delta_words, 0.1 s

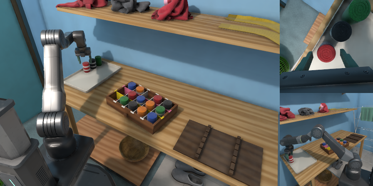R -427 677 1323, -2 98 18, 99 0 11, 74. Base. Camera 768, 0 60 80, 100 -1 0

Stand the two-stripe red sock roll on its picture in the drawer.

R down 11 tipaway 0 B500500500
